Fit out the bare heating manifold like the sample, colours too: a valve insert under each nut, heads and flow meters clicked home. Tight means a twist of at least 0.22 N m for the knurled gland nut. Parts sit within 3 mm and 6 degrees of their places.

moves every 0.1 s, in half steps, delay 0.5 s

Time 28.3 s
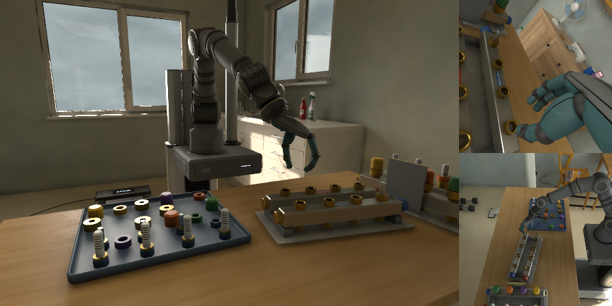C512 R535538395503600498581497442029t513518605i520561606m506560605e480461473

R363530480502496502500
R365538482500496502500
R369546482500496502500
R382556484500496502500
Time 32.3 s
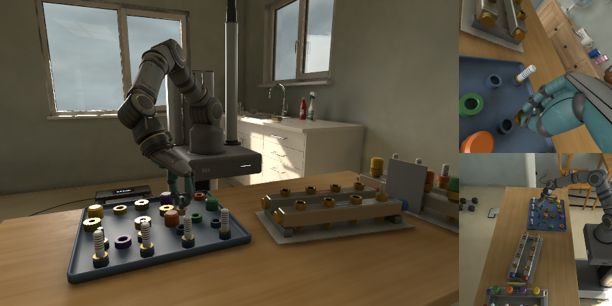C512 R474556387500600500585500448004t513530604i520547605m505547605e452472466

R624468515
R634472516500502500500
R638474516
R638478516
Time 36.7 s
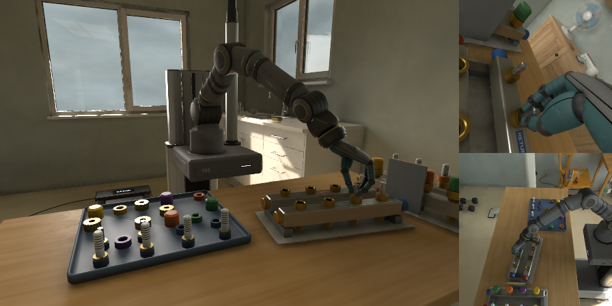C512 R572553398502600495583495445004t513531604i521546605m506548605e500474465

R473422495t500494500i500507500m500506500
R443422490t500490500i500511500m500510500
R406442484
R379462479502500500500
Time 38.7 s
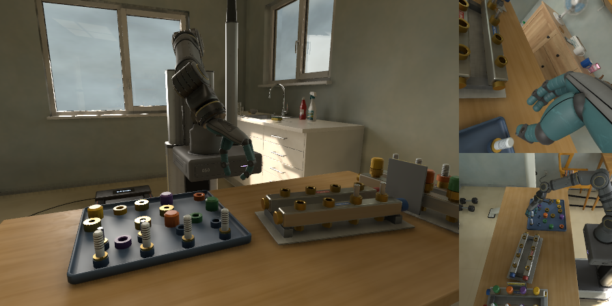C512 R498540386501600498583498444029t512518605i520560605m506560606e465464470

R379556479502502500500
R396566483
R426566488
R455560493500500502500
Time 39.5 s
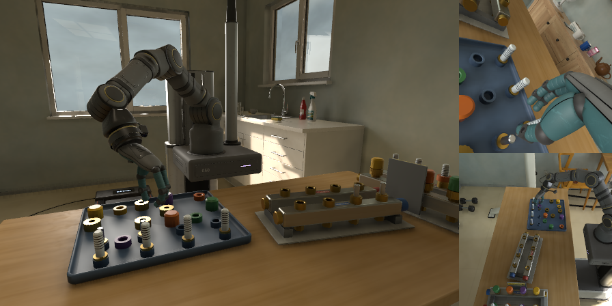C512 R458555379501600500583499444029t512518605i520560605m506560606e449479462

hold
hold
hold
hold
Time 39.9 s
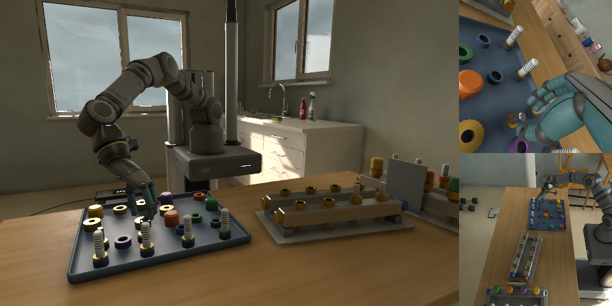C512 R455560379500600500583500444029t512518605i520560605m506560606e448482461

R504500500
hold
hold
hold
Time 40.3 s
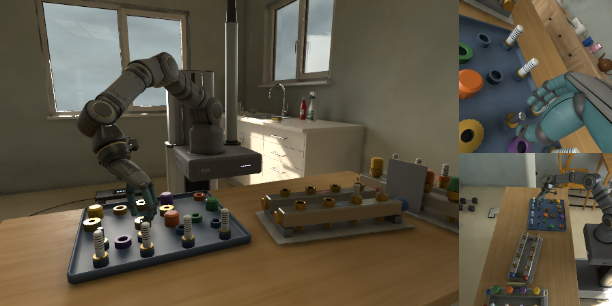C512 R455560378500600500583500444029t512518605i520560605m506560606e448482461

hold
R502524502t500506500i500495500m500494500
R502546502
R502548502i500495500m500494500
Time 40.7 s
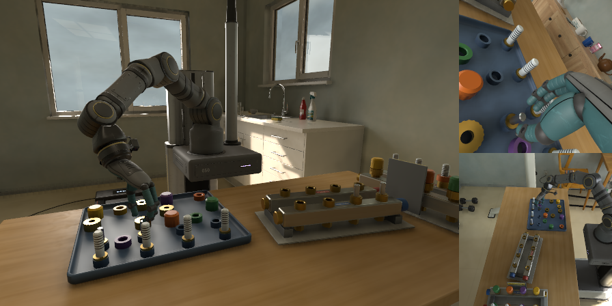C512 R455560378500600500583500444029t512518605i520560605m506560606e448482461

Rt500505500i500495500m500494500
Rt500504500i500495500m500494500
Rt500505500i500495500m500494500
Rt500505500i500494500m500494500
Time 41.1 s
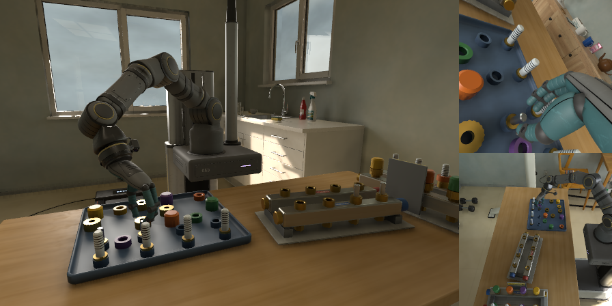C512 R455563379500600500583500444022t512522605i520557605m506557606e448484460

Rt500505500i500495500m500494500
Rt500500499i500494500m499499499
R500494500i500494500
R500462500t500505498i500498499m499496498
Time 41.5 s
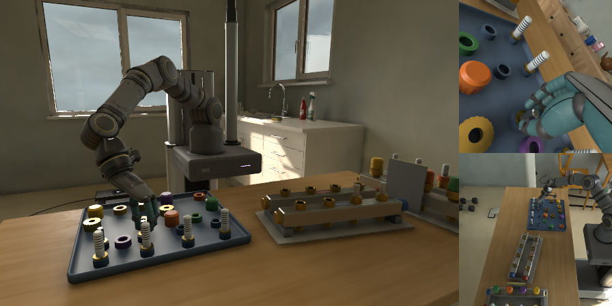C512 R455566379500600500583500444013t513526605i520552605m506551606e447485459

R500428500t501510498i499498498m500494498
R502430500
R502454500t501510498i499498499
Ri499496499m500494498
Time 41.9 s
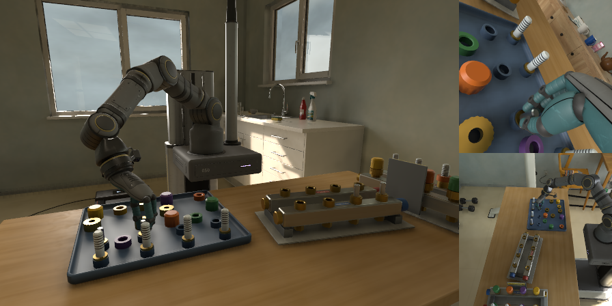C512 R455566379500600500583500444007t513528605i520547606m506548606e447485459

Rt500511497i499495498m499493497
Ri499494498
Rt500512496
R514494503
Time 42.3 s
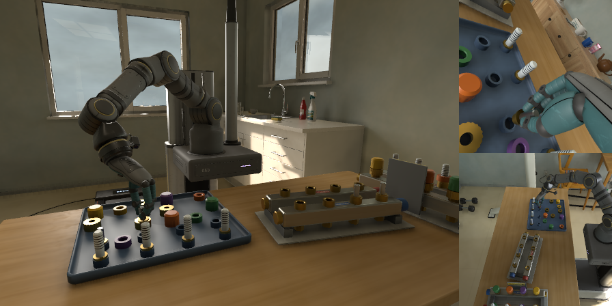C512 R456557379500600500583500444005t513530605i520547605m506546606e448481462

R541482506m500493497
R576472512
R606466517
R627468519t499508497i499496498m500494497
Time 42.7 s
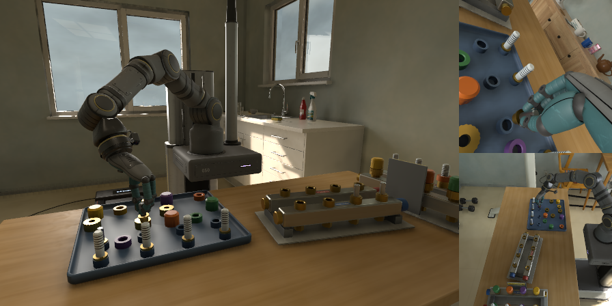C512 R456556379500600500583500444004t513530605i520547605m505546606e449481462

R637472520
R641476521500502500500
R641480523t500509497
R641482523
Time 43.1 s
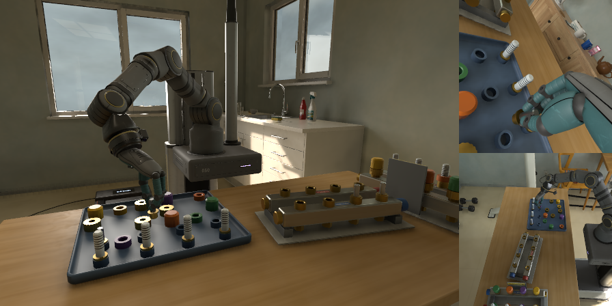C512 R462554380500600500583500444004t513530605i520547606m505546606e450478463

R641484521
R641486521
R641486521
R641488521
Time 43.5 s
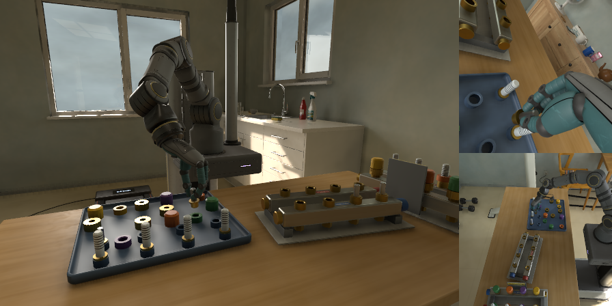C512 R484549383500600500582500443004t513529605i520546605m506546606e459470466

R641490521
R641494521i499497499m499493496
R641496521
R637498522500502498500
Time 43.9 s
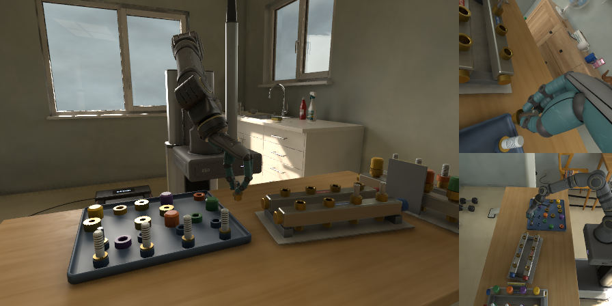C512 R510547387500600500582500443004t513529605i520546605m506546606e470466468

R631502520
R613506518t500510497
R588514513
R557514510
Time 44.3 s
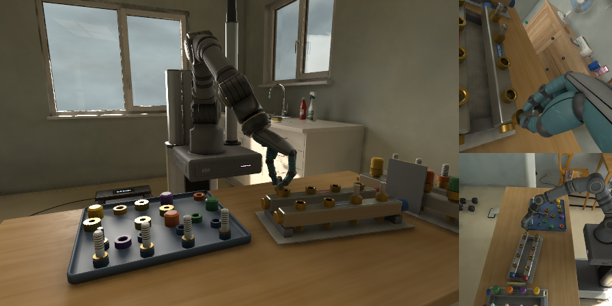C512 R530545390500600500582500443004t513529605i520547605m506546606e477465467

R529510505i499496499
R510504501
Rt499511497
Rm499492497
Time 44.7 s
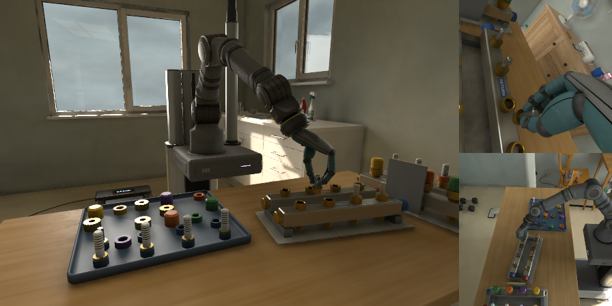C512 R552546393500600500582500442004t513529605i520547605m505546605e490468466

hold
hold
hold
hold
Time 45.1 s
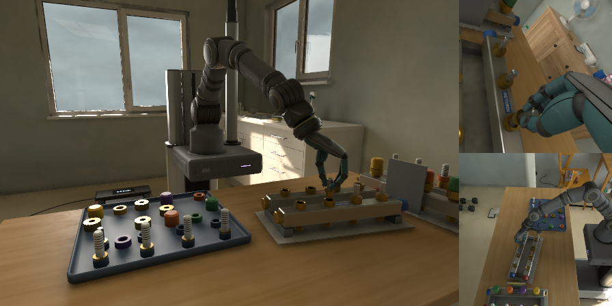C512 R556548394500600500582500442004t513529605i520547605m505546605e492469466

R496498498
hold
hold
hold
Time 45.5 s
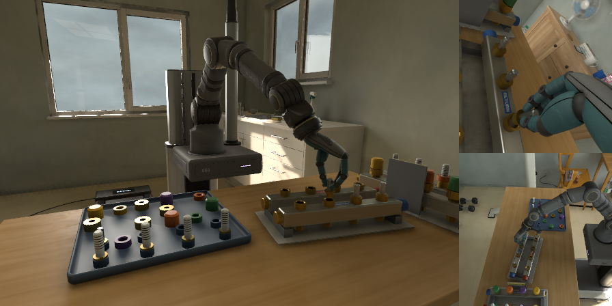C512 R556548394500600500582500442004t513530605i520547605m505545606e492469466

hold
R500506500494500505500
R502512500489500509500
R502516502
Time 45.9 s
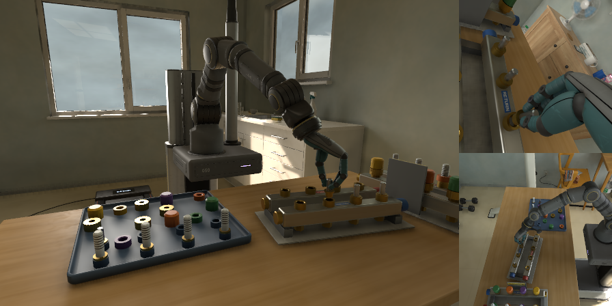C512 R555548394500600500582500442004t513530605i520547605m505545606e492469466

R502518500
R498520500
R500520500
R500514500
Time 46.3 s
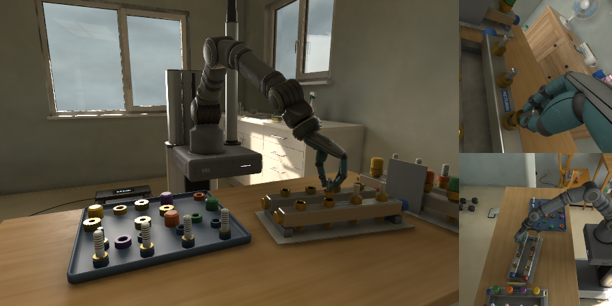C512 R555549394499600498582500442004t513530605i520547605m505545606e493469466

hold
hold
hold
Rt499505499i500498500m500496498
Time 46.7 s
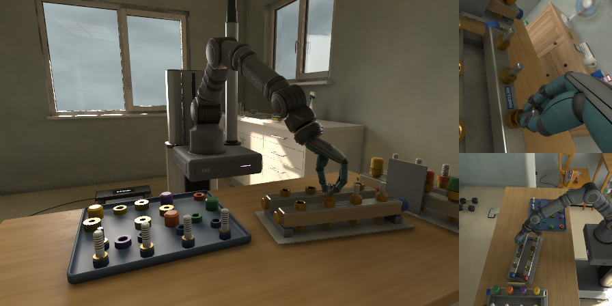C512 R555552394496600495582500442004t513530605i520547605m505545606e494470466

Rt500501500i500500501m500499500
R498500500t500499500i500501500m500501500
R498496500t500499500i500502500m500502500
R498470500t500498499i500503499m500502499
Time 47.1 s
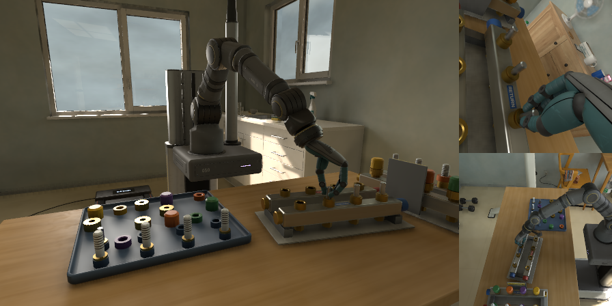C512 R556553394496600495582500442004t513530605i520547605m505545606e494470466

R494440499t500497500i500503500m500503500
R471420493500502500500t500492499i500508499m500510499
R440422488500506500500t500490500i500511500m500513500
R403442480500510500500t500492500
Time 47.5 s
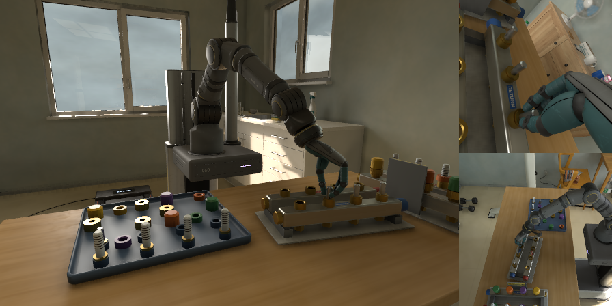C512 R556553394496600495582500442006t513528605i520548606m505546606e494470466

R379464477502512498500m501506500
R365482474502514498500t500499500
R358492473502516498500
R356496471502518500500
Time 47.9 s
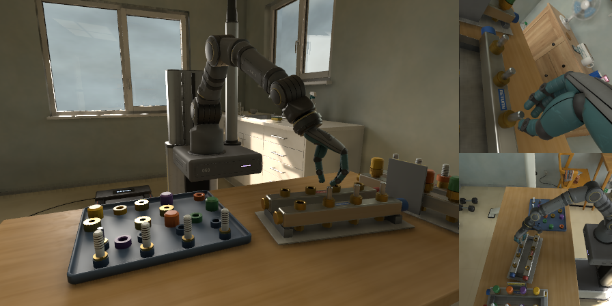C512 R552542393496600495581500442020t513522605i520555605m505555605e492466469

R356498471502518500500
R356502471502520498500
R356504473502520498500
R356508473502520498500
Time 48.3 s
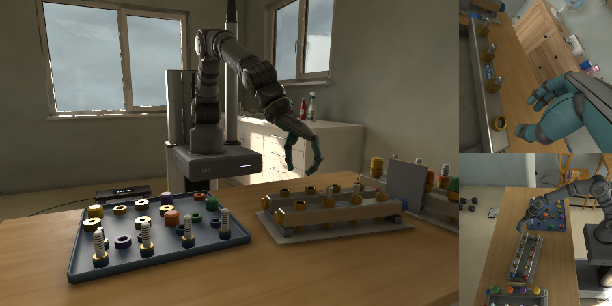C512 R532538389497600496577499436030t513518605i520561606m505561605e482462472

R356510473502520500500
R356512473502520500500
R356514471500522498500
R358518471500520498500
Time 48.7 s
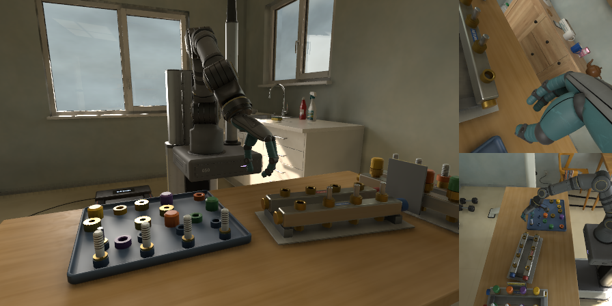C512 R509538385498600497569499428030t513518605i520561606m506561605e474461473

R358520473502520498500
R358526473502520500500
R360530472502520500500
R362538472502518500500
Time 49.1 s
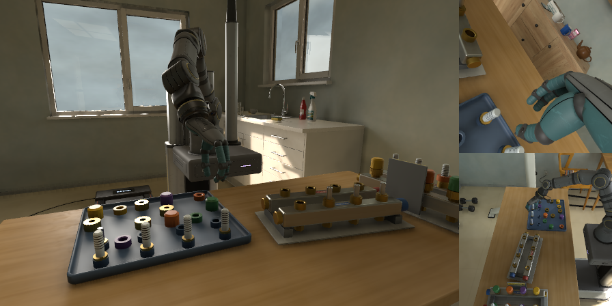C512 R489539381498600498562500421030t513518605i520561606m506561605e469462473

R367544474502518500500
R377556477500516500500
R393564481500514500500
R422566486500510500500
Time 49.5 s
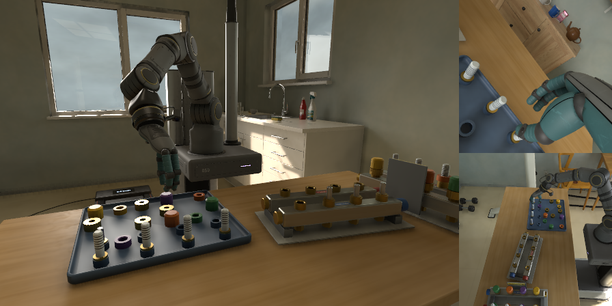C512 R466543376499600499553500415030t513518605i520561606m506561605e462466470

R453560491500508500500
R479540494
R492522499
hold
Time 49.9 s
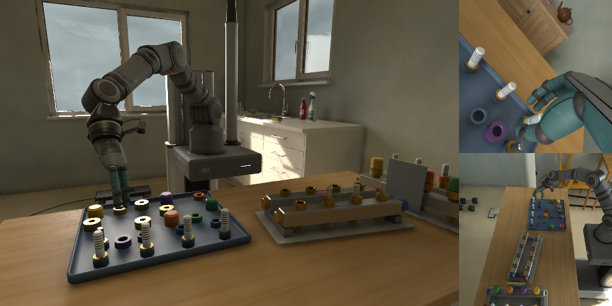C512 R445550372500600500544500410030t513518605i520561606m506561605e454474464

hold
hold
hold
hold
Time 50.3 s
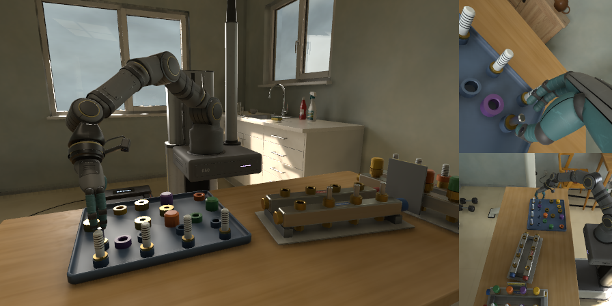C512 R437559371500600500540500409030t513518605i520561606m506561605e449481461

hold
R504498500
hold
hold
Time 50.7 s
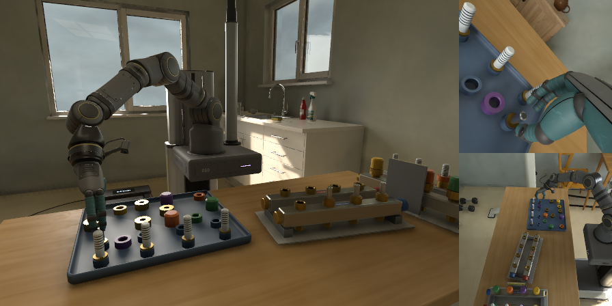C512 R437560371500600500540500408030t513518605i520561606m506561605e448482461

hold
hold
R502526498t500506500i500494500m500495500
R502546498
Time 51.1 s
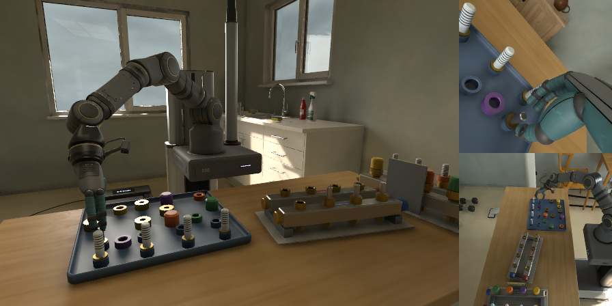C512 R437560371500600500540500408030t513518605i520561606m506561605e448482461

R502548498t499506500i500494500m500494500
Rt499505500i500493500m500494500
Rt500505500i500494500m500494500
Rt500505500i500493500m500494500
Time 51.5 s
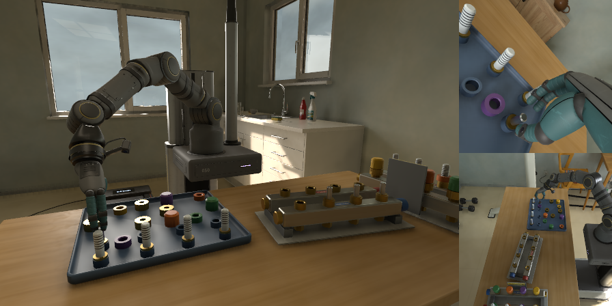C512 R437560371500600500540500408029t513519605i520560606m506560605e448482461

Rt500505500i500493500m500494500
Rt500505500i500493500m500494500
Rt500501499i499494499m500494499
R500494500t500504499i499497499m500498499
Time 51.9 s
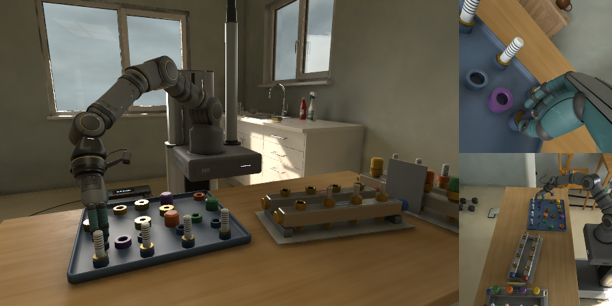C512 R437566370500600500540500408016t512525605i520553606m506554606e447485459

R500462500t501509497i499497498m499497498
R500428500t501515495i499496498m499497497
R502430500m499495497
R502454502t501511497
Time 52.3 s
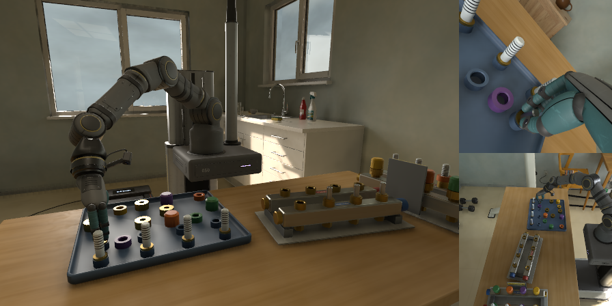C512 R437566371500600500540500408006t513528605i521545606m506547606e447485459

Rt501507498
hold
hold
hold
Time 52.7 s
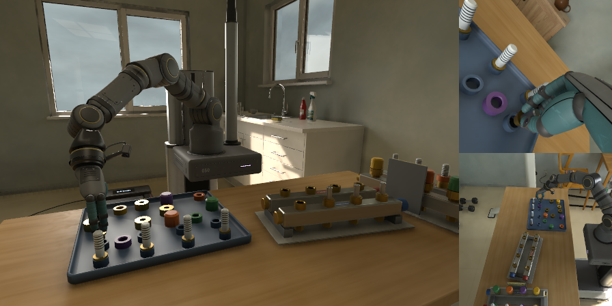C512 R437558370500600500540500408003t513531604i521545606m505548605e449481461

R529488505500496500500
R559476510500494500500
R596468516500488500500e544452517
R621466521500486500500
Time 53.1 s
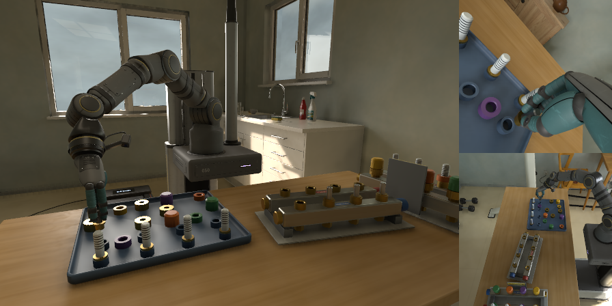C512 R437556371500600500540500408003t513530604i521545606m505548605e449480462

R633470526500482500500
R640474528500482500500t500509497
R642478527500480500500t500510497i498495498
R644480527502478500500t501511496i498494498m500493497
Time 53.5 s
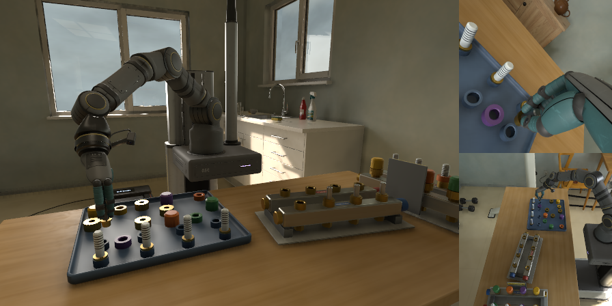C512 R442554372500600500542500409003t513530604i521545606m505548605e450478462

R644482527502478500500
R644484527502476498500
R642486527500478498500t500507498i499496499m500495498
R642488527500478498500
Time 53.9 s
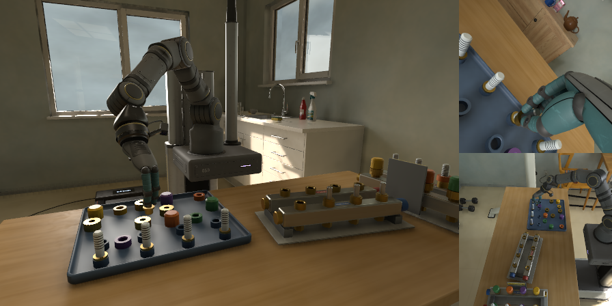C512 R466549376500600500551500414003t512530604i521545606m505548605e461468467

R644490527500478500500
R642492527500478500500i499496498
R644494527500478500500
R641496525500480500500
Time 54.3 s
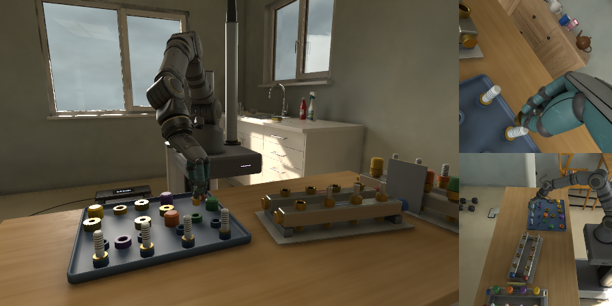C512 R489547380500600500562500421003t513531604i520544606m505548605e468465469

R637500526500482500500
R627506523500484498500
R603512519500488498500
R574516514500492498500
